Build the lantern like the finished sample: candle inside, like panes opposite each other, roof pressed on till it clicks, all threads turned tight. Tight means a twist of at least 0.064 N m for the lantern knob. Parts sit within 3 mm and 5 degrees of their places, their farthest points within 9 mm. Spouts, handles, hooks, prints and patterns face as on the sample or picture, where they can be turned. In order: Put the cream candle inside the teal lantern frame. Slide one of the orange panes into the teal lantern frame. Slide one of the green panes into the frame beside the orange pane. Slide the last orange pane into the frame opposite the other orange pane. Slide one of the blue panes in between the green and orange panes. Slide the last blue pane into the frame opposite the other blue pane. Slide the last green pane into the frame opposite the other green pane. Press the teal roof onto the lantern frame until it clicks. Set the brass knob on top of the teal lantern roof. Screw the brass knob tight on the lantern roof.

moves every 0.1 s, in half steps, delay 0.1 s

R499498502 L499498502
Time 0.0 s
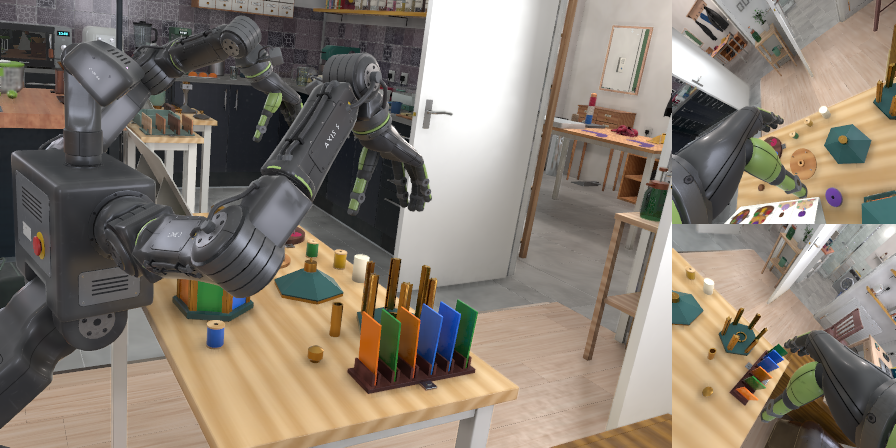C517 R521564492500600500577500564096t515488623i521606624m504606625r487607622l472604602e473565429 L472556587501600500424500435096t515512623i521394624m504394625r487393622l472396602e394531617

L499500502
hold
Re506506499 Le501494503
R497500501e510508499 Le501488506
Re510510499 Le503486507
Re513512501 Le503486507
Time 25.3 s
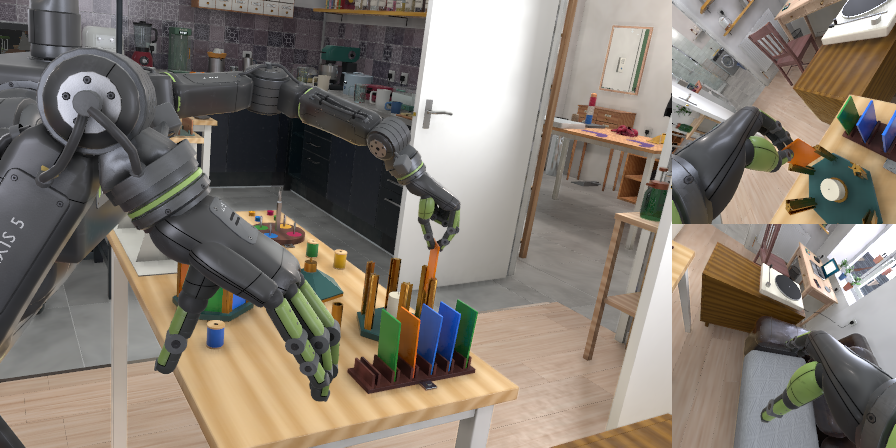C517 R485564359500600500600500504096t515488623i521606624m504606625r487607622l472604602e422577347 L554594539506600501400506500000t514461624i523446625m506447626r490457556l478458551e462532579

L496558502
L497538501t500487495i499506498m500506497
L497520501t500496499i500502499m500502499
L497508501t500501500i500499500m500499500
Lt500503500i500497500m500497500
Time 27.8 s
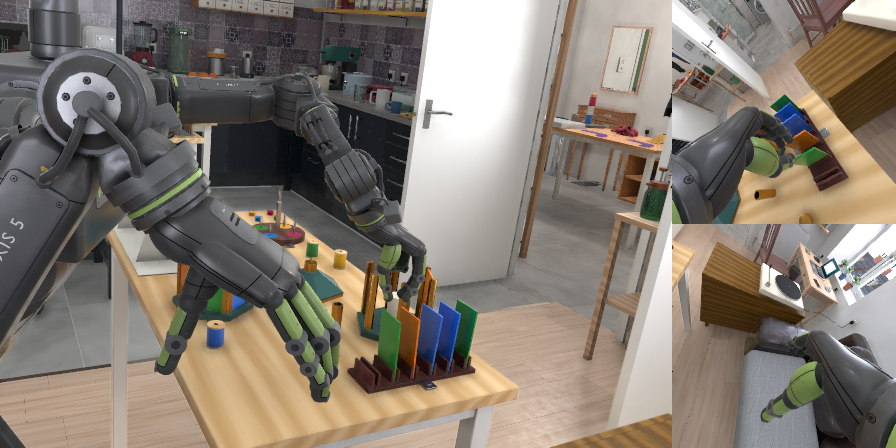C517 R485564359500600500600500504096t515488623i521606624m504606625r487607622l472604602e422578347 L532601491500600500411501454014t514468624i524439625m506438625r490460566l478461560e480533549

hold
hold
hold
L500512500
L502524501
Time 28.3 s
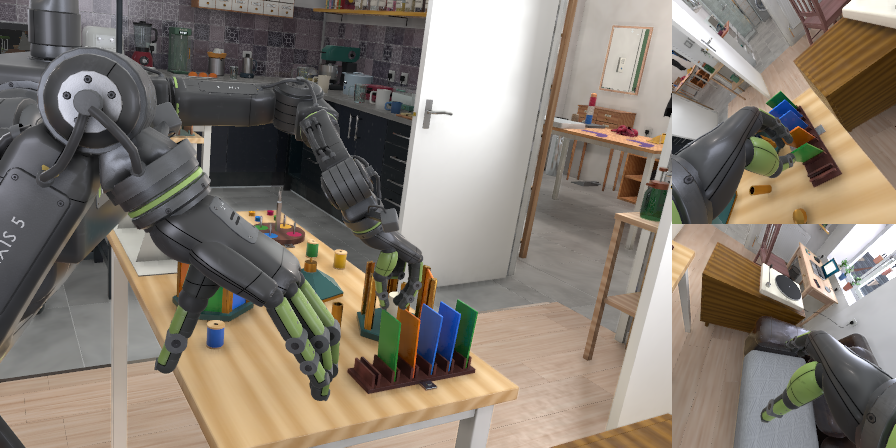C517 R485564359500600500600500504096t515488623i521606624m504606625r487607622l472604602e422577347 L531603489500600500411500454014t514468624i524439625m506438625r490460566l478461560e480534548

L501530503500498500500
L498528503
L496516502
hold
hold
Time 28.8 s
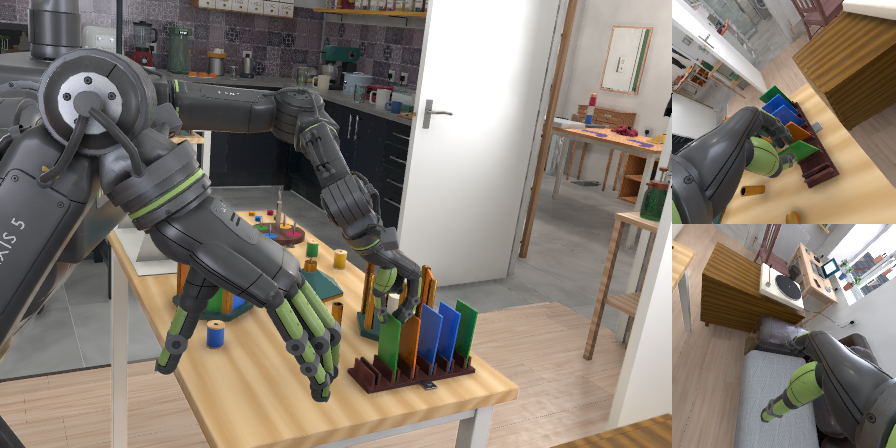C517 R485564359500600500600500504096t515488623i521606624m504606625r487607622l472604602e422577347 L531609489500600500412500453014t514468624i524439625m506438625r490460566l478461560e481538547

L499498502
hold
hold
hold
L498500503t501494500i500504500m501504500
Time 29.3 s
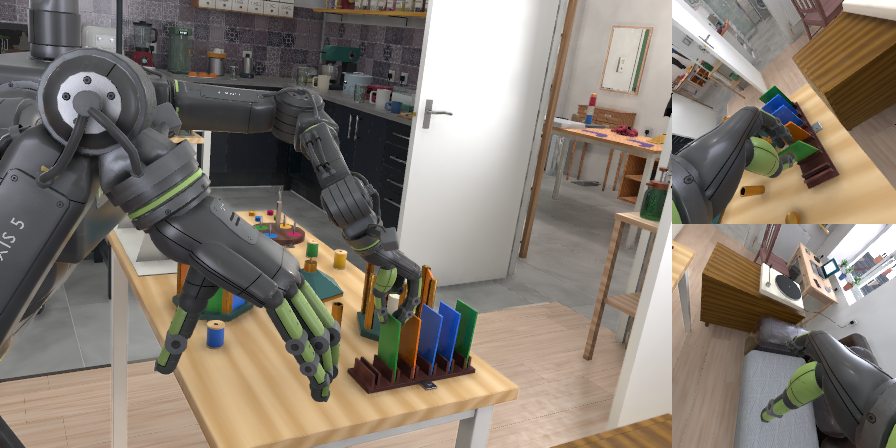C517 R485564359500600500600500504096t515488623i521606624m504606625r487607622l472604602e422577347 L531609489500600500412500453014t514468624i524439625m506438625r490460566l478461560e481539547

hold
L501502503i500504500m500504500
Lt500495500i500504500m500504500
L501500503t500495500i500504500m500504500
L501496503i500505500m500504500
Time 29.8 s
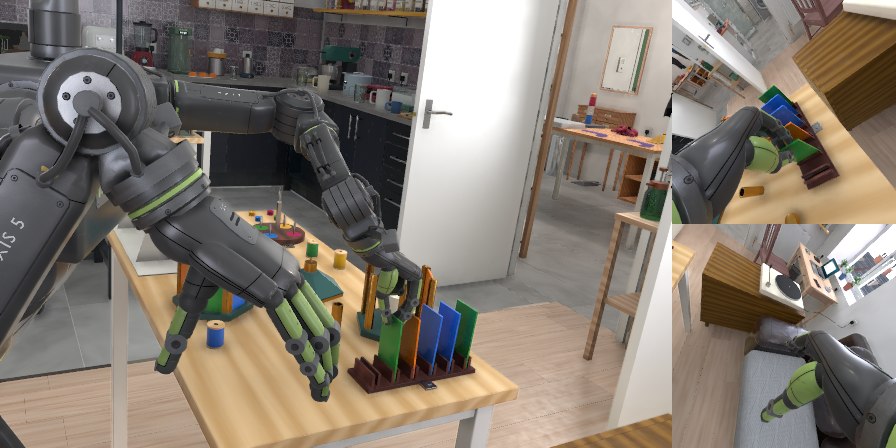C517 R485564359500600500600500504096t515488623i521606624m504606625r487607622l472604602e422577347 L531610489500600500412500453004t515462625i524444625m506443625r490460566l478461560e481539547

Lt500498499i499501500m499500500
L498492503t501491497i498503499m499502499r500500499l501499499
L498476503t501484494i498505497m499505497r500500497l501500497
L498456503t502481493i498508497m500508496e499470502
L500428504t502483493i498509496r500500497l501500497
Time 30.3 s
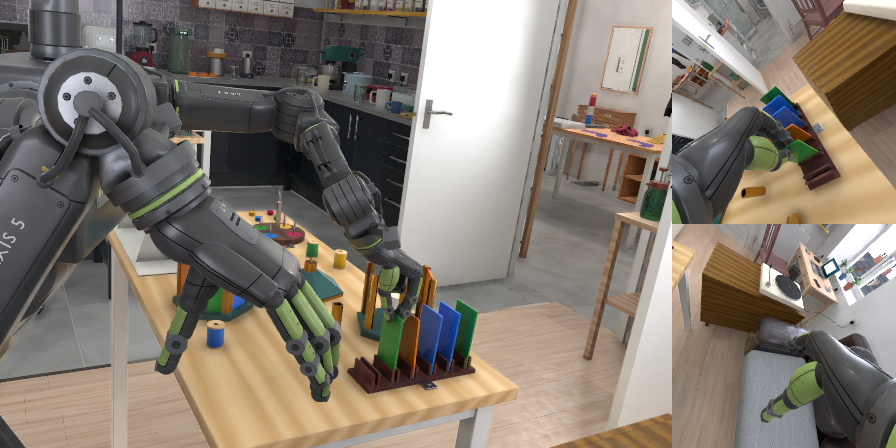C517 R485564359500600500600500504096t515488623i521606624m504606625r487607622l472604602e422577347 L532608490500600500412500453000t515460624i523445626m506444625r490460565l479461559e481538547

L500404512m500508496r500500497l501500497
L504392531500492500500
L510394556501484498500r500500497l500500498e482446529
L517410582501476498500r500500497l500500498e479452534
L520432603501468498500e475468543
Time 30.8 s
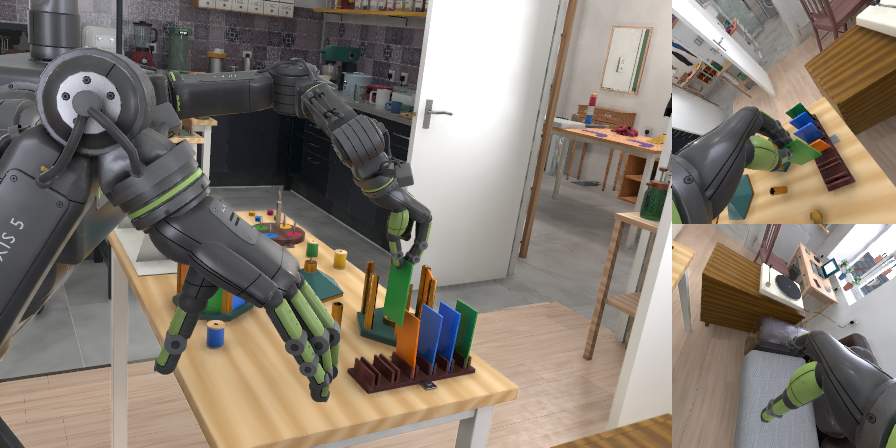C517 R485564359500600500600500504096t515488623i521606624m504606625r487607622l472604602e422577347 L533584496501600500415501448000t515459624i523445625m506445625r490460561l479461555e478525553

L525460618501464498500m499508496r500499497l500499498e474484545
L525482625501464498500
L526494627504464498500
L526496627504462498500
L527498623504464498500r499499499l500499499e489506521
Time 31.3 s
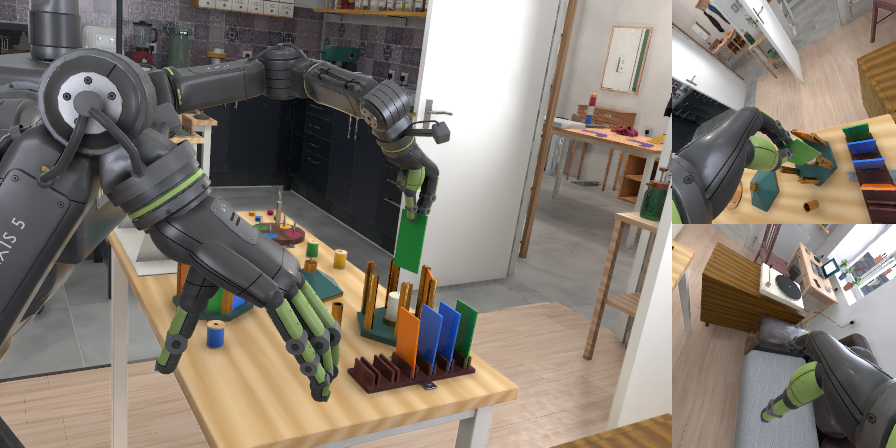C517 R485564359500600500600500504096t515488623i521606624m504606625r487607622l472604602e422578347 L541574527502600502435503424000t515459624i523445625m506445625r490459557l479460552e471521565

L523500614504466498500e489504517
L514510575501478498500e497508508
L506522535501490498500t501484494r500498499l500499500
L500516512
L498506503
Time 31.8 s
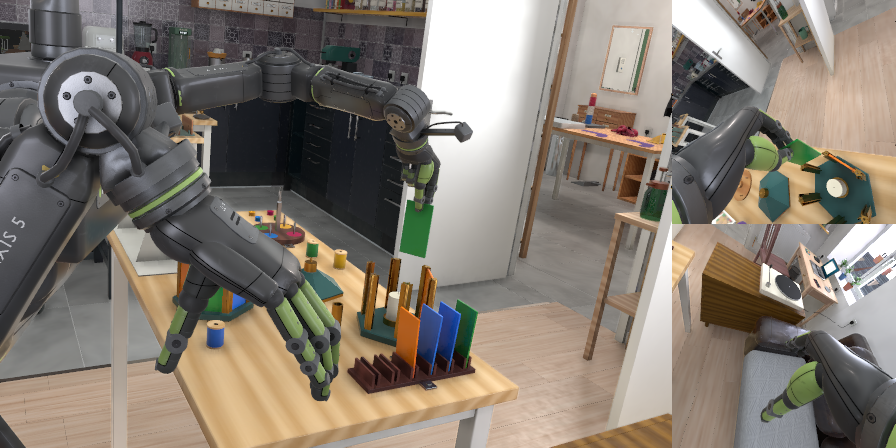C517 R485564359500600500600500504096t515488623i521606624m504606625r487607622l472604602e422578347 L546577551502600504456505411000t515459624i523445625m506445625r490458556l478459551e469524569

L497498501500500500500
hold
hold
hold
L497502501498498499500
L498506499498494499500
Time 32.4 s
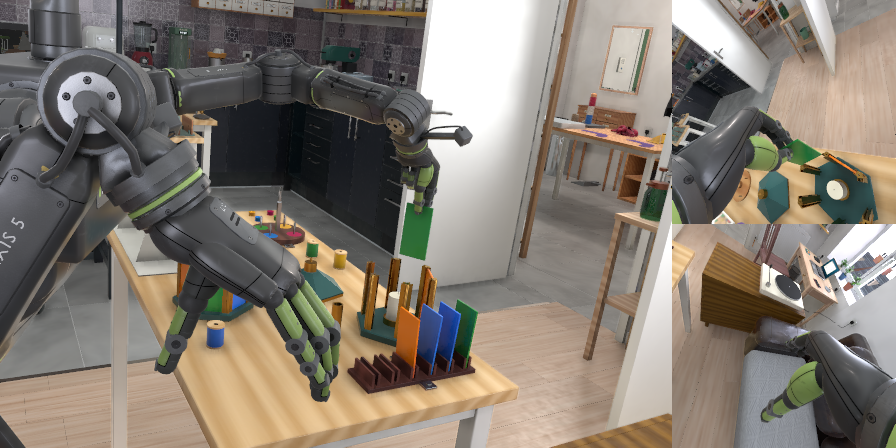C517 R485564359500600500600500504096t515488623i521606624m504606625r487607622l472604602e422578347 L546578551502600505456505410000t515459624i523445625m506445625r490457556l478458551e469524569

L498508499498494499500
L497508501
L496510502
L496510502
L497510501
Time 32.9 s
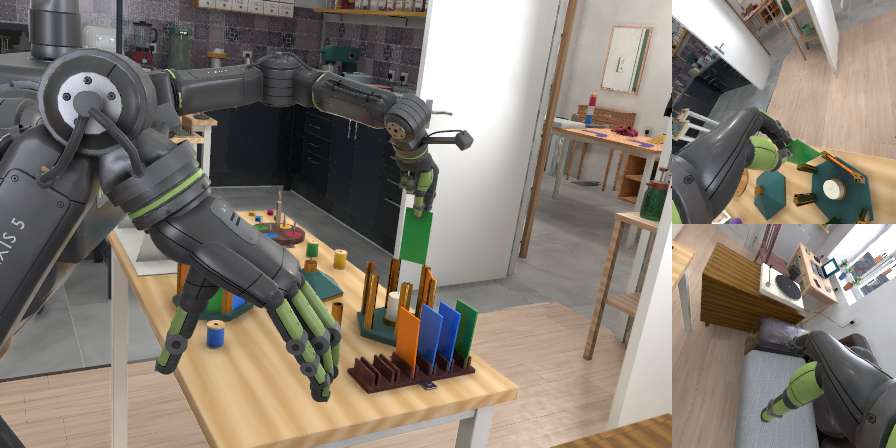C517 R485564359500600500600500504096t515488623i521606624m504606625r487607622l472604602e422578347 L546580551503600504459505409000t515459624i523445625m506445625r490457556l478458551e469525569

L499510502
L499508502
hold
hold
hold
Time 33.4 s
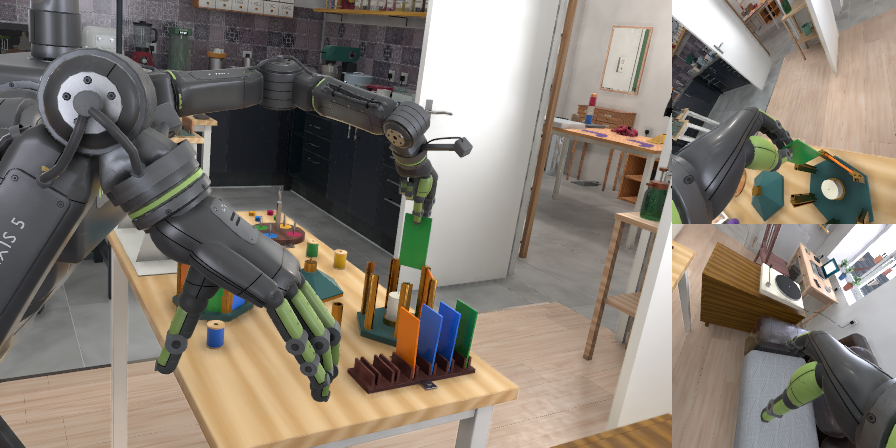C517 R485564359500600500600500504096t515488623i521606624m504606625r487607622l472604602e422578347 L546583551503600504459505409000t515459624i523445625m506445625r490457556l478458551e470527568

hold
hold
L498498503
L497498505
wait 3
L497514501
L497532501
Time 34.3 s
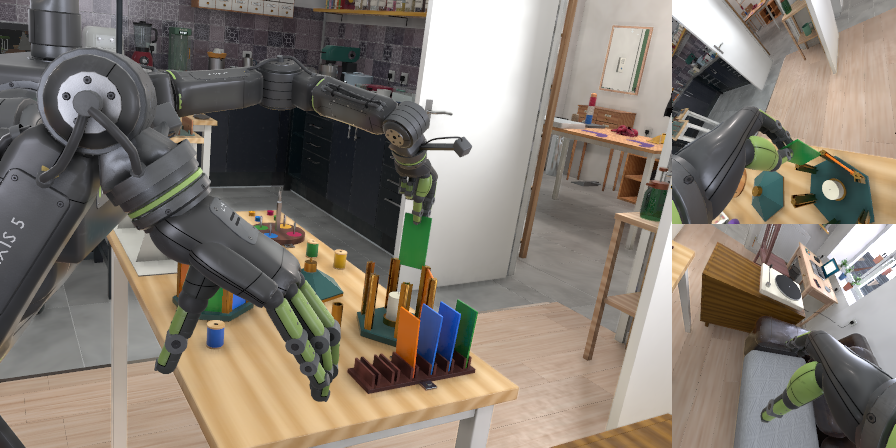C517 R485564359500600500600500504096t515488623i521606624m504606625r487607622l472604602e422578347 L546583551503600504459505409000t515459624i523445625m506445625r490457556l478458551e469527569

L497556501
L499572502e505530496
L498580503e506536494
L498576503e508534491
L497558501
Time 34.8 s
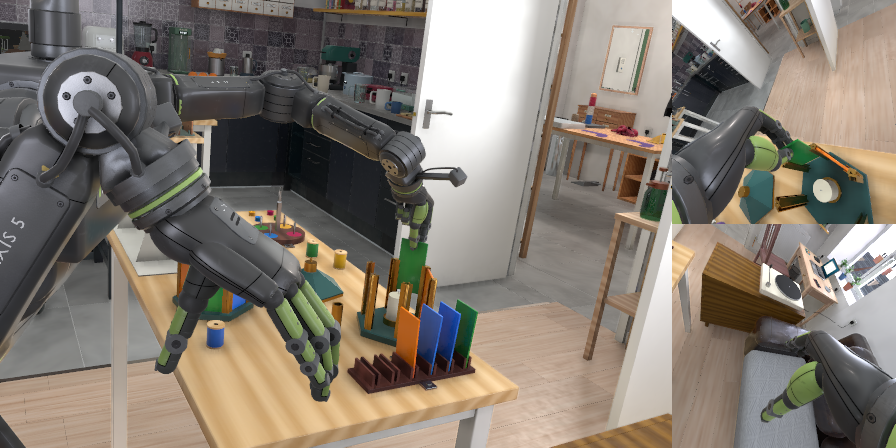C517 R485564359500600500600500504096t515488623i521606624m504606625r487607622l472604602e422578347 L546598551503600504459504409000t515459624i523445625m506445625r490457556l478458551e471534568

L497538501t501488496i499506498m500506497
L496522502t500496499i500502499m500502499
L498508503t500501500i500499500m500499500
Lt500503500i500497500m500497500
Lt500505500i500495500m500495500
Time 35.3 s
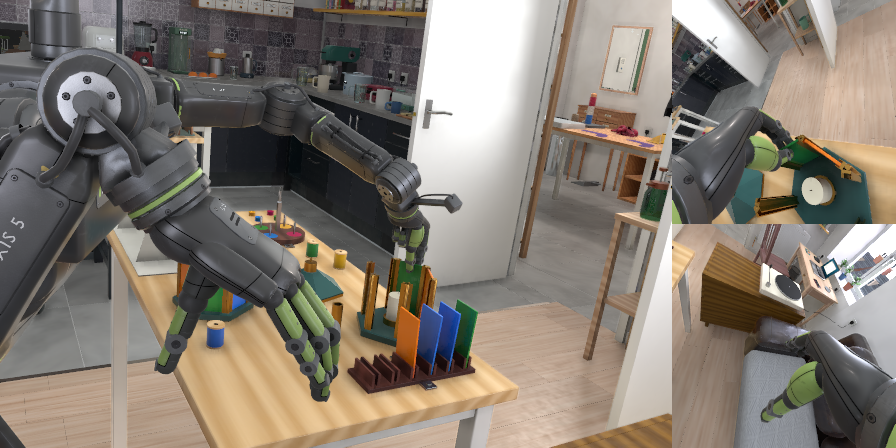C517 R485564359500600500600500504096t515488623i521606624m504606625r487607622l472604602e422578347 L546608551503600504459505409001t514460625i523444625m506444625r490457556l478458551e472538567

Lt500508500i500493500m500493500r500502504l501502502
Lt500506500i500496500m500497500r500501504l500501503
Lr500502507l501502506
L497494501r500500504l500500504
L497482501t501500500l500501502
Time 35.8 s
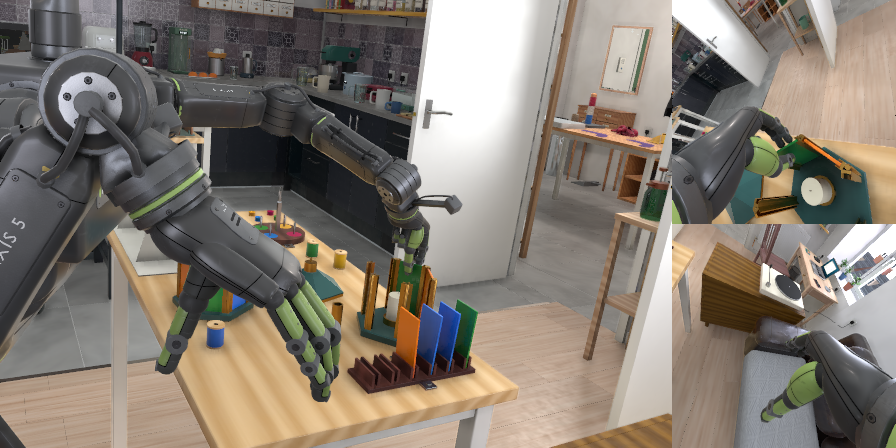C517 R485564359500600500600500504096t515488623i521606624m504606625r487607622l472604602e422578347 L546609551503600504459504409014t514468624i523438625m506438625r490458560l478460554e472539567

L498468496r500500502l500500502
L495450473500508500500r500500502
L492440445500518500500
L488458417499530502500r500500502l501500501e506472487
L485482396498536503500e512484477
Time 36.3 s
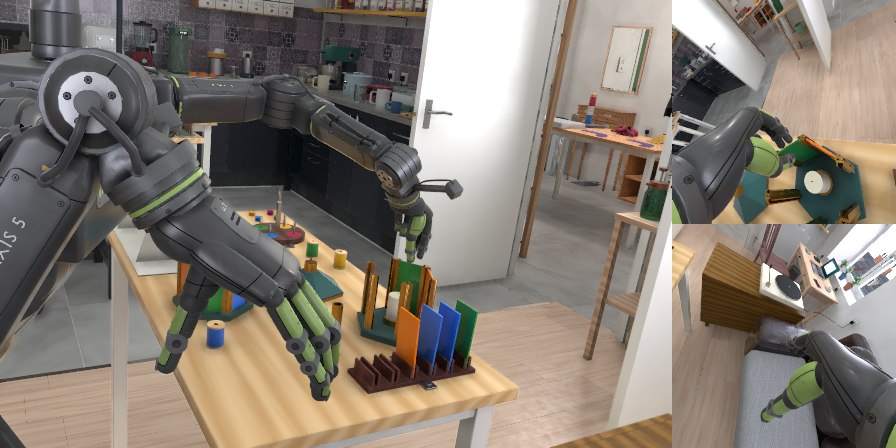C517 R485564359500600500600500504096t515488623i521606624m504606625r487607622l472604602e422578347 L545599545503600504453505412014t515468624i523438625m506439625r490459564l478460558e471534567

L485496389498538503500r500501501l501500501e519492467
L486498387497538501500r500501501l500501501
L486500387497536501500
L484504391498536503500
L486510399498538503500e521500452
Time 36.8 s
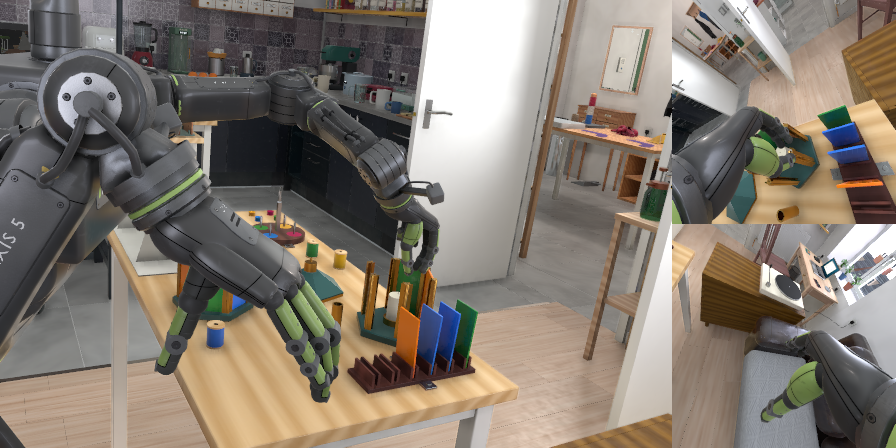C517 R485564359500600500600500504096t515488623i521606624m504606625r487607622l472604602e422577347 L542597515502600501426502433014t515468624i523438625m506439625r490460566l479461560e476532558

L487514409498536503500e517504459
L490518437497524501500e512510470
L494520468498510499500
L496514491
hold
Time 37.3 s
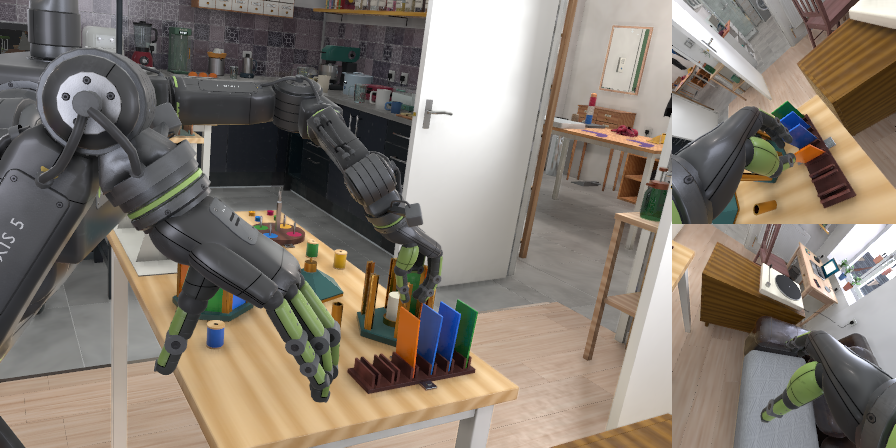C517 R485564359500600500600500504096t515488623i521606624m504606625r487607622l472604602e422577347 L539602494500600500411500454014t515468624i523438625m506439625r490460566l478461560e480534549

hold
hold
L499512502500502500500
L499526502
L499532502
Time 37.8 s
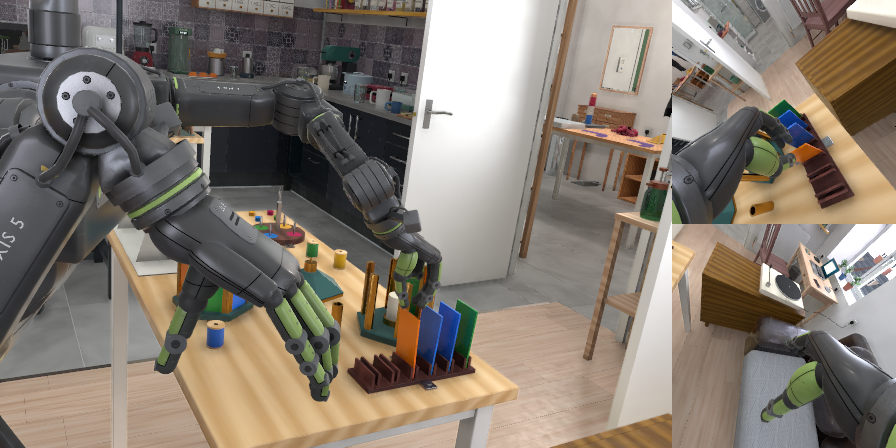C517 R485564359500600500600500504096t515488623i521606624m504606625r487607622l472604602e422577347 L539605494500600500411500454014t515468624i523438625m506439625r490460566l478461560e480535548

L499526502
L497516501
L497504501
hold
hold
L498498503t500495500i500504500m500504500
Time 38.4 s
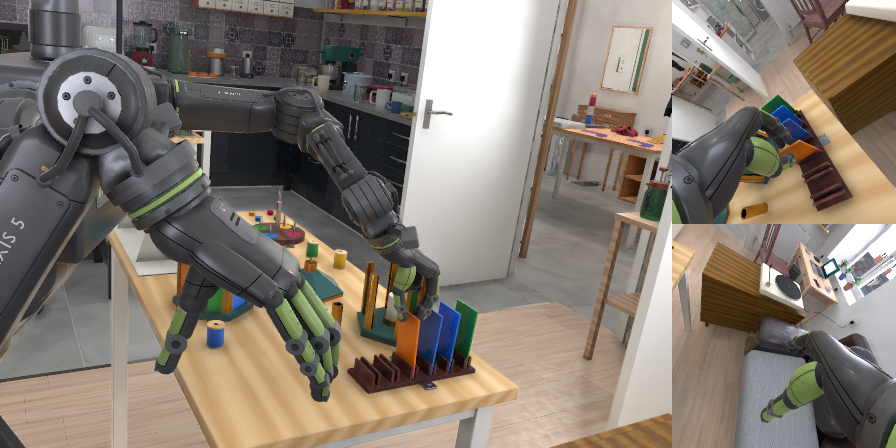C517 R485564359500600500600500504096t515488623i521606624m504606625r487607622l472604602e422577347 L539609494500600500411500454014t515468624i523438625m506439625r490460566l478461560e480539548

L500500504
L501502503t500495500i500504500m500504500
L501502503t500495500i500505500m500504500
L501500503t500495500m500504500
L501496503t500495500i500505500m500504500
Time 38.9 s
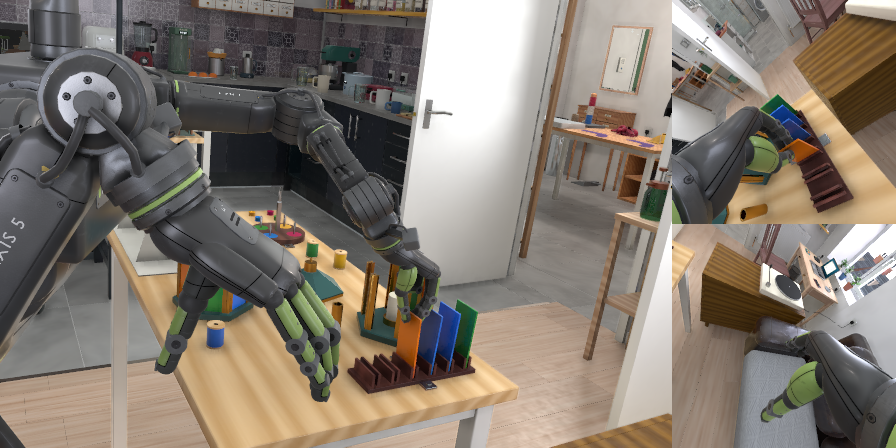C517 R485564359500600500600500504096t515488623i521606624m504606625r487607622l472604602e422577347 L540610494500600500411500454003t515462625i523444625m506444625r490460566l478461560e480539548

Lt500498499i500501500m501500500
L499492502t501492497i499503499m500502499r500500499l501499499
L499478502t501485494i499506497m500505497r500500497l501500497
L498460503t502482493i498508496m499508496
L496434507t502484494r500500497l501500497e495464511
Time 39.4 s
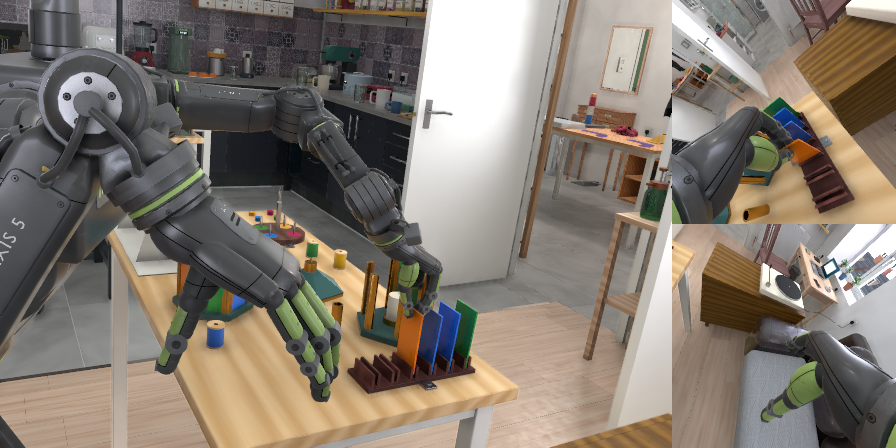C517 R485564359500600500600500504096t515488623i521606624m504606625r487607622l472604602e422577347 L540607494500600500411500454000t515460624i524445625m507445625r490460564l479461558e480538548

L493410515500502500500t502484494i498509497m499509496r500500497l501500497e491446518
L486400534500508500500
L476404556500516500500r500500497l500500498
L470410578499524497500m499508496r500500497l500500498
L465422589500528496500
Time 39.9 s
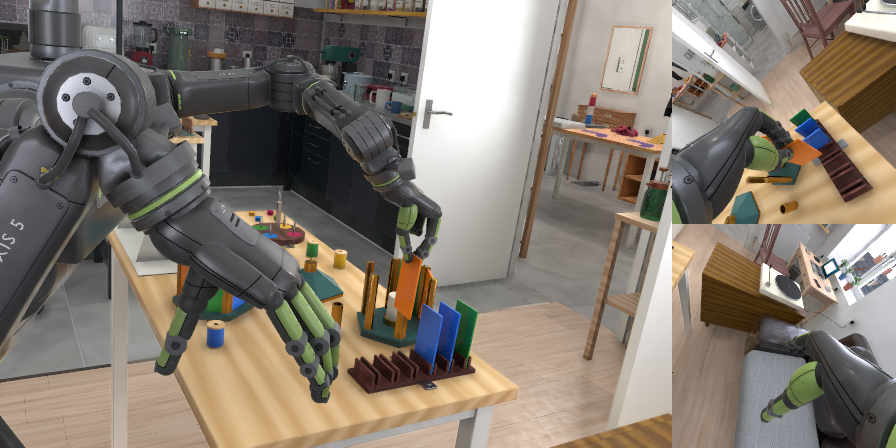C517 R485564359500600500600500504096t515488623i521606624m504606625r487607622l472604602e422577347 L537584503501600500408501462000t515460624i523446625m506446625r490460560l479461554e476526558

L460448600501528498500r500499497l500499498e423482600
L458474608501528498500e411498600
L460490609499528497500e402514596
L462500601499526497500e405522580
L475512567499518497500r499499499l500499499
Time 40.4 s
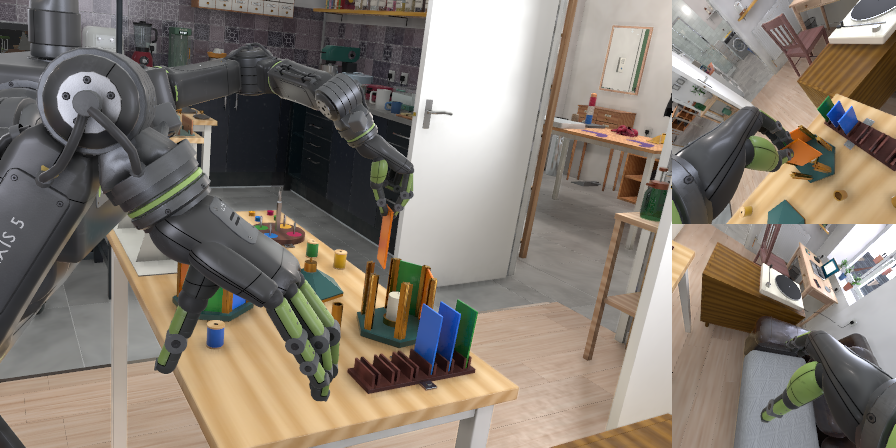C517 R485564359500600500600500504096t515488623i521606624m504606625r487607622l472604602e422577347 L527574531504600500401504487000t515460624i523446625m505446625r490459557l479460552e453523585

L488520530
L496516507502502501500
L498506499r500498499l500499500
L498500499500500500500
hold
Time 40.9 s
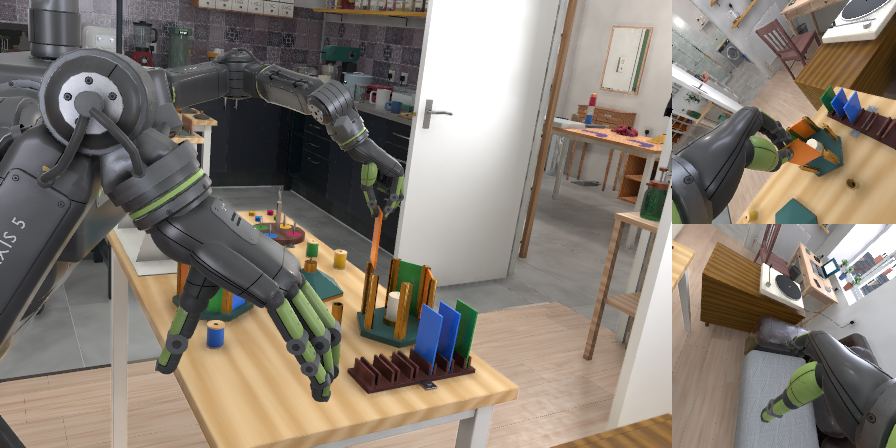C517 R486564359500600500600500504096t515488623i521606624m504606625r487607622l472604602e422577347 L525578537505600501400505493000t515460624i523446625m505446625r490458556l478459551e445527592

hold
hold
hold
L499502502
L499506502500502500500
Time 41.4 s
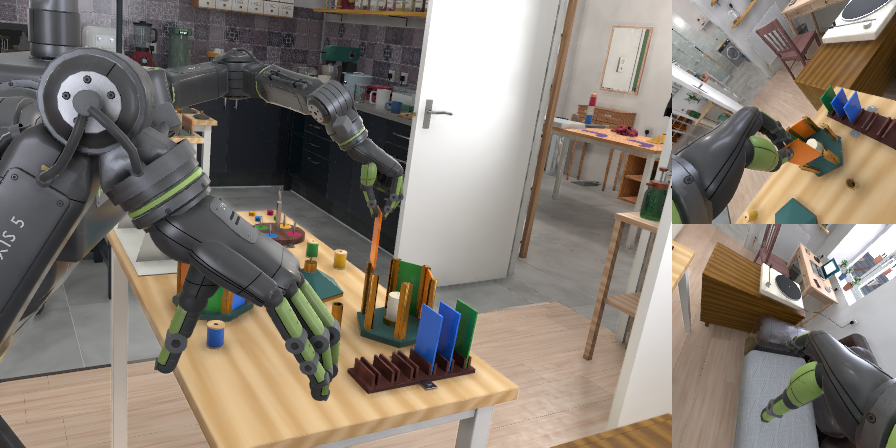C517 R485564359500600500600500504096t515488623i521606624m504606625r487607622l472604602e422577347 L525578537505600500400505493000t515460624i523446625m505446625r490457556l478458551e444527592

L498508503
L498508503
L499510502
L497510501
L497508501
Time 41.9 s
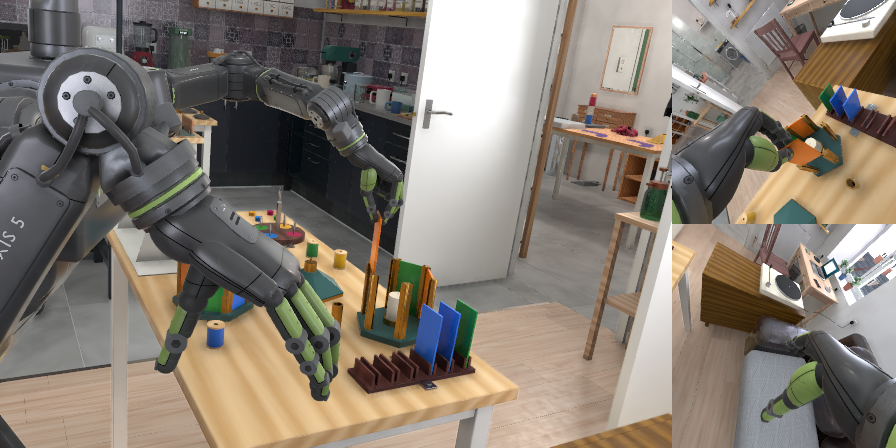C517 R485564359500600500600500504096t515488623i521606624m504606625r487607622l472604602e422577347 L525581537505600500400505494000t515460624i523446625m505446625r490457556l478458551e444528592

L497508501
hold
hold
hold
L499514502
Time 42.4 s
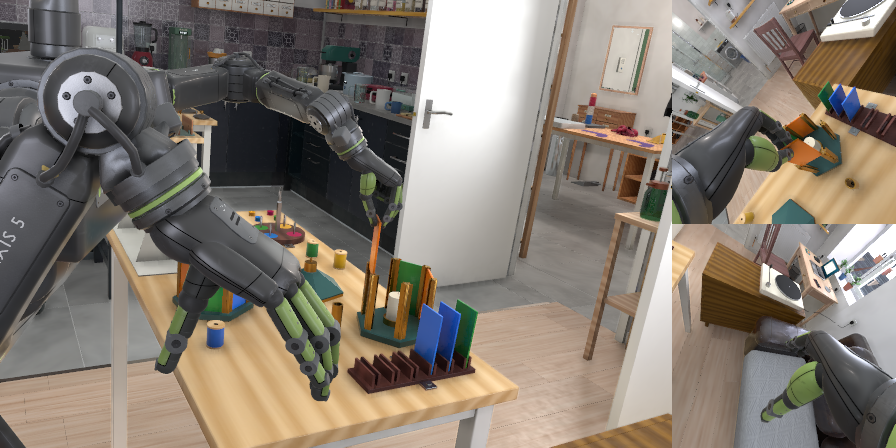C517 R485564359500600500600500504096t515488623i521606624m504606625r487607622l472604602e422577347 L525582537505600500400505494000t515460624i523446625m505446625r490457556l478458551e445529592

L499534502
L497556501
L497572501
L499580502e509526496
L499574502e509526496
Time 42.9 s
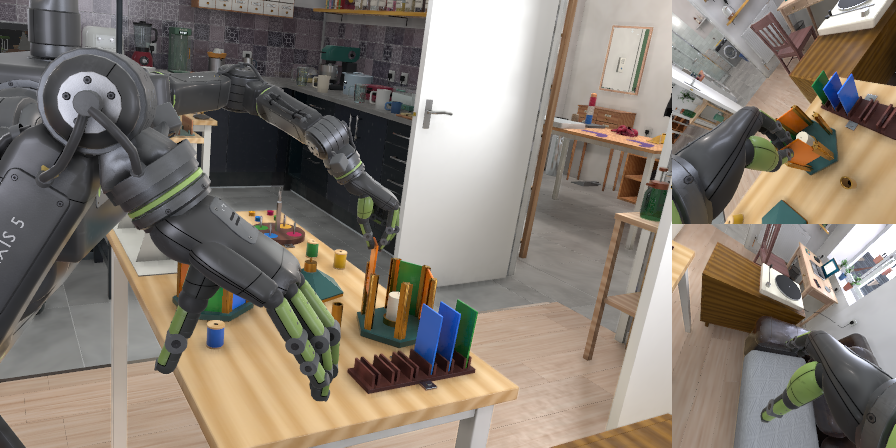C517 R485564359500600500600500504096t515488623i521606624m504606625r487607622l472604602e422577347 L525596537504600500400504494000t515460624i523446625m505446625r490457556l478458551e446533592

L497558501e509524496
L499540502t501488495i499506497m500505497e508514495
L499520502t500496499i500502499m500502499
L499506502t500501500i500499500m500499500
Lt500503500i500496500m500496500
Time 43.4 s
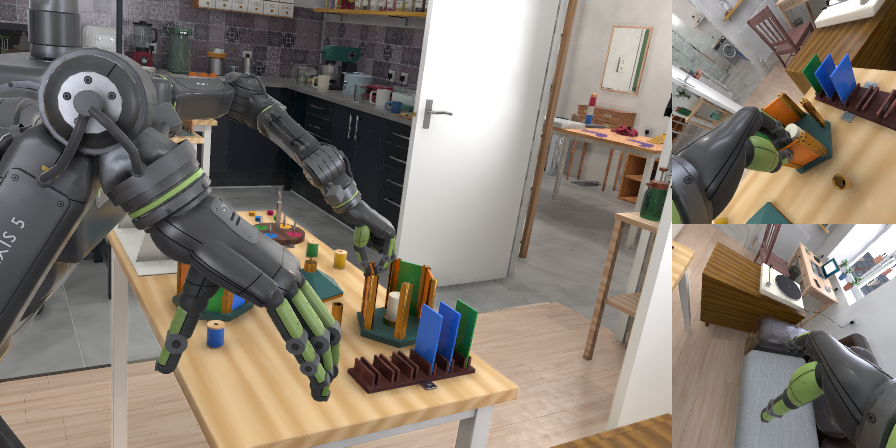C517 R485564359500600500600500504096t515488623i521606624m504606625r487607622l472604602e422577347 L525608537505600500400505494000t515461624i524446625m506446625r490457556l478458551e448538591

L499500502t500504500i500495500m500495500
Lt500506499i500494500m500493500r500502504l501502502
Lt500505500m500496501r500501504l500501503
Lt500503500r500502507l501502506
Lm501500500r500500504
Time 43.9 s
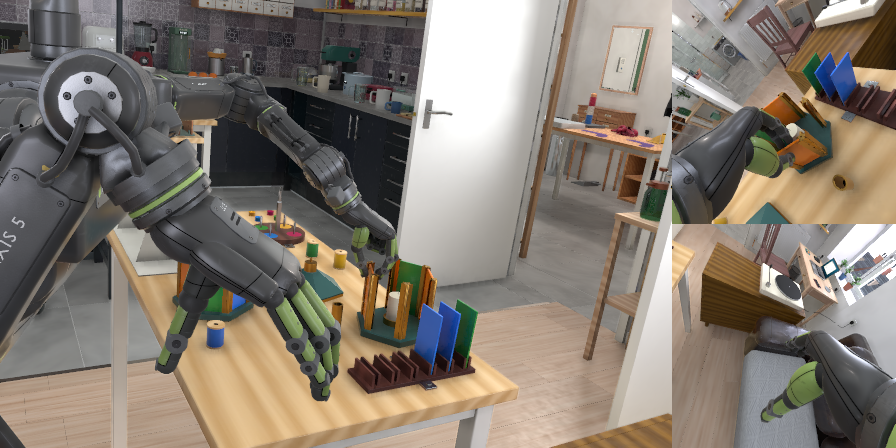C517 R485564359500600500600500504096t515488623i521606624m504606625r487607622l472604602e422577347 L525609537505600500400505494013t515467624i524439625m506439625r490458559l478460553e448538591

Lr500500504l500501502
L497498501r500500502l500500502
Lr500500502
L497498501
Lr500501501l500500502
Lr500501501
L498490499
L498476499r500500501l501500500
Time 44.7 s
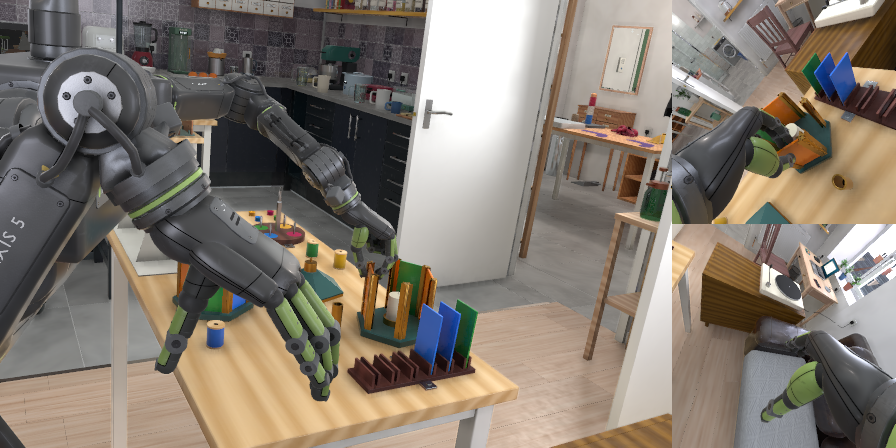C517 R485564359500600500600500504096t515488623i521606624m504606625r487607622l472604602e422577347 L525608537505600500400505494014t515468624i524439625m506439625r490460565l478461559e448538591

L507458488500496500500
L521442466499488502500
L540448440499480502500
L554472418501474503500e588484423
L562492409500470504500e600494398
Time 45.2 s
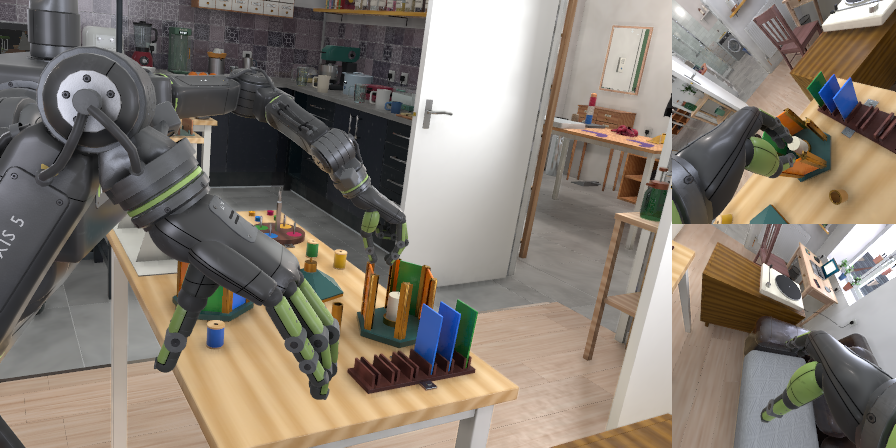C517 R485564359500600500600500504096t515488623i521606624m504606625r487607622l472604602e422577347 L530598530504600500401504486014t515468624i524439625m506439625r490460566l479461559e455534585

L564498406500466504500e594502384
L560504408501468503500e579510382
L554512414500472500500e564516384
L542516434500478500500e542514403
L525520461500488500500
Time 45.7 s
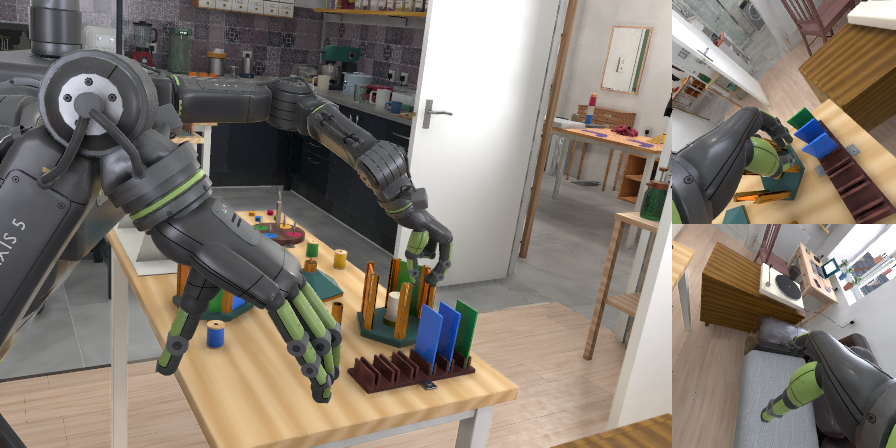C517 R486564359500600500600500504096t515488623i521606624m504606625r487607622l472604602e422577347 L546599505500600500409500459014t515468624i524439625m506439625r490460566l479461559e477535556

L509518486
L503506499
L499500502498500499500
hold
L497498501
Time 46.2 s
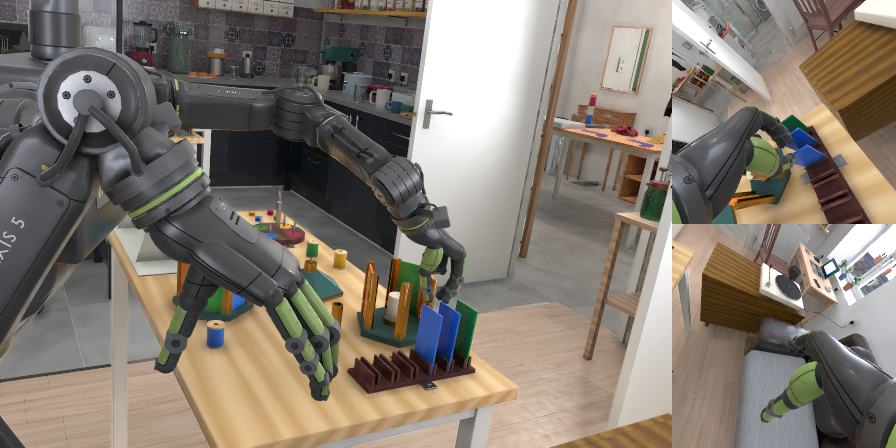C517 R485564359500600500600500504096t515488623i521606624m504606625r487607622l472604602e422577347 L550602499500600500412500453014t515468624i524439625m506439625r490460566l479461559e480538548

L497506501
L494518501
L494528501
L496532502
L498524503
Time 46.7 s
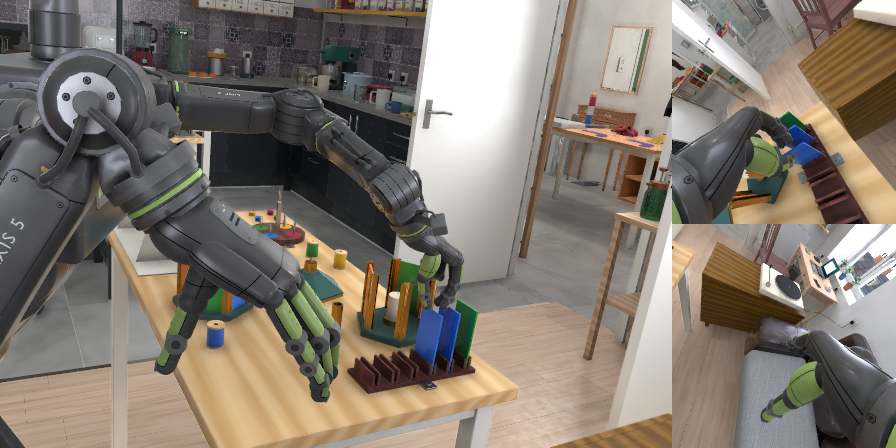C517 R485564359500600500600500504096t515488623i521606624m504606625r487607622l472604602e422578347 L550606499500600500411500454014t515468624i524439625m506439625r490460566l479461559e480540548

hold
L497500501
hold
hold
Lt500495500i500505500m500504500
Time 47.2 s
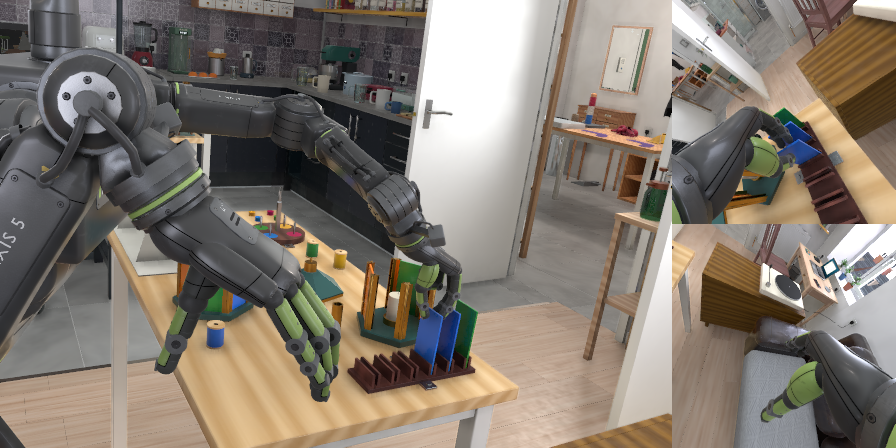C517 R485564359500600500600500504096t515488623i521606624m504606625r487607622l472604602e422577347 L549610499500600500411500454014t515468624i524439625m506439625r490460566l479461559e480542547

L496500502
L496502502t500495500i500505500m500504500
L496502502t500495500i500505500m500505500
L496498500t500496500i500505500
Lt500495500i500505500m500505500
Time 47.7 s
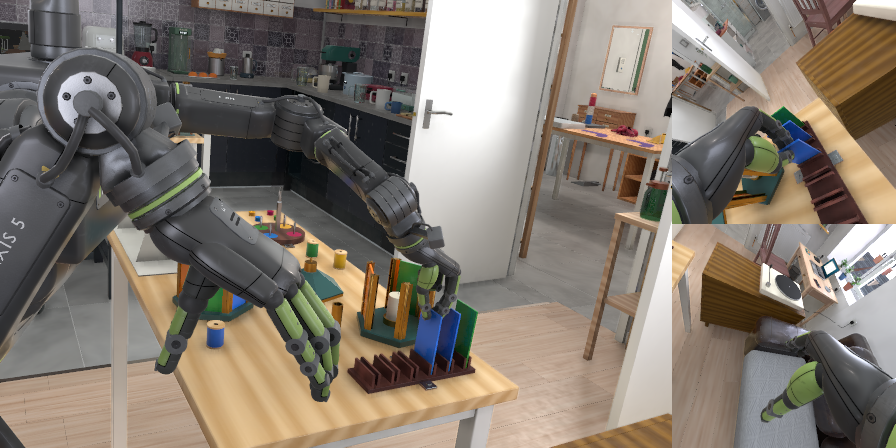C517 R485564359500600500600500504096t515488623i521606624m504606625r487607622l472604602e422577347 L549610499500600500411500454002t515462625i524445626m507444625r490460566l479461559e480542547

L497494501t500497499i499502499m500501499
L497492501t501490496i499504498m499503498r500500498l500500499
L497476501t502483493i498507497m499506496r500500497l500500497
L498456503t502482493i498508497m499508496
L496426507i498509496r500500497e497456508
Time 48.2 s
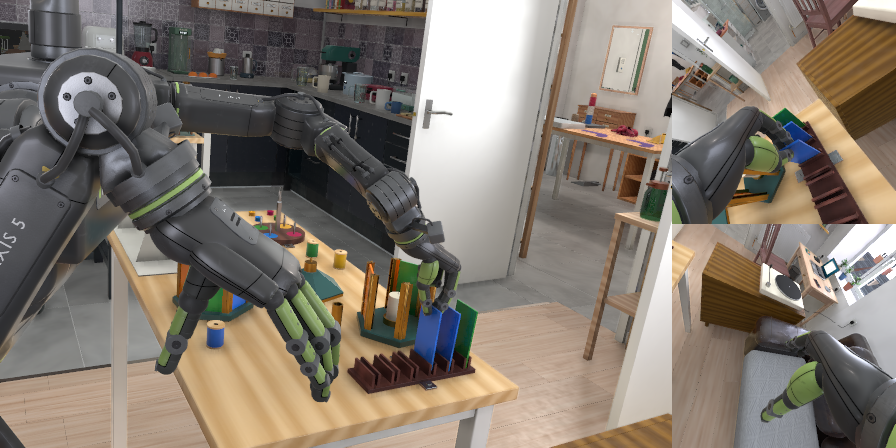C517 R485564359500600500600500504096t515488623i521606624m504606625r487607622l472604602e422578347 L549607499500600500412500453000t515460624i524446626m506446625r490460564l479461558e480541548

L492402516500504500500r500500497l501499498
L488388535500524500500l501499498
L479394553500548500500i498508497r500500497l501499498
L475408567499558497500l500500498
L471432572499558497500r500499497l500500498e436476594
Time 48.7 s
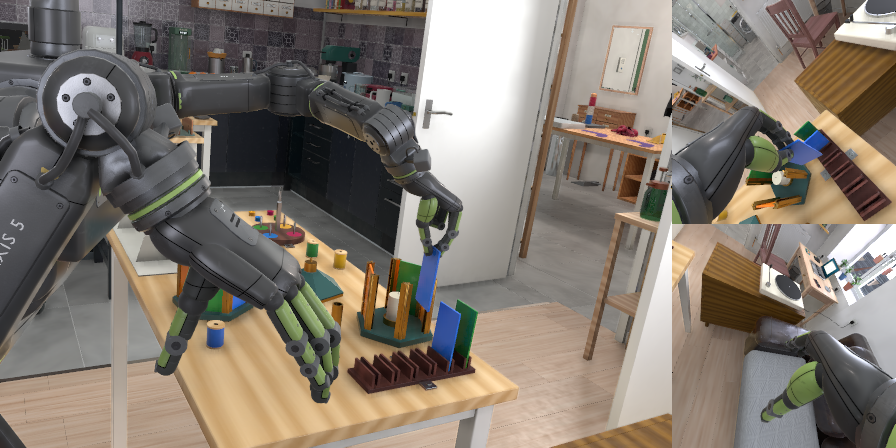C517 R485564359500600500600500504096t515488623i521606624m504606625r487607622l472604602e422577347 L546581507501600500403501475000t515460624i524446625m506446625r490460560l479460555e475528560

L471462576499562497500
L470486578498566499500r500499498l500499498
L469498582498568499500
L469498582499568497500r499499498
L471498583499568497500
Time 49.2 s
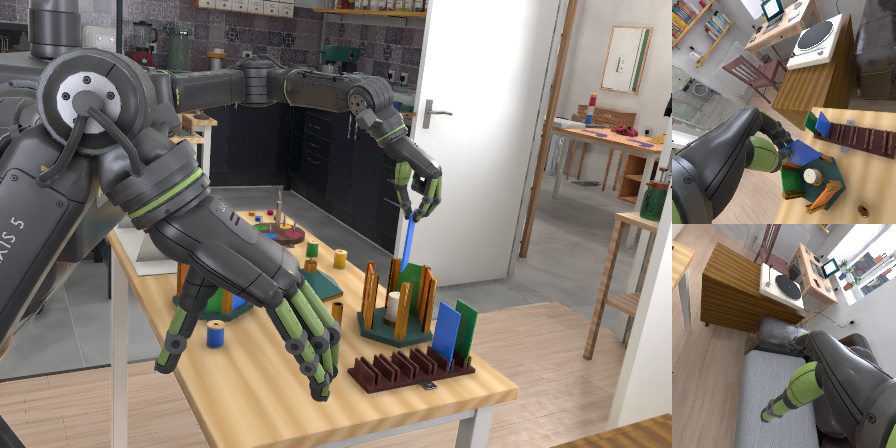C517 R485564359500600500600500504096t515488623i521606624m504606625r487607622l472604602e422577347 L538574528502600499406503534000t515460624i524446625m506446625r491459557l479459552e456529584

L471498583499568497500
L470498581498566496500
L473500573498560496500
L482510548498542499500
L489520521500522500500
